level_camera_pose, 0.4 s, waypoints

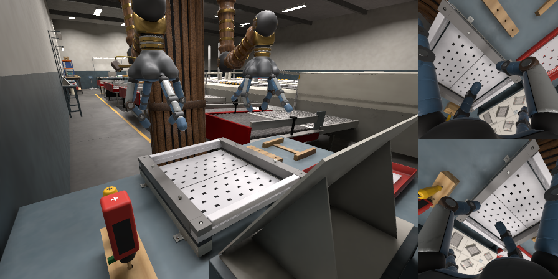R -142 132 541, 0 100 0, 83 0 56, 54, tips 0 -36 179, 146 0 158, 0 37 179, -146 0 158. L 188 134 767, -1 100 0, 83 1 56, 54, tips 0 37 178, 143 0 160, 0 -36 179, -140 0 163. Base. Camera 420, 0 33 94, 100 0 0
R464533385500600500583500556054t500500500i500500500m500500500r500500500 L547534442499600500583501556054t500500500i500500500m500500500r500500500 B500500500

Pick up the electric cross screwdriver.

Rr500500499 Li504500496m500499500r494500494 B508437537
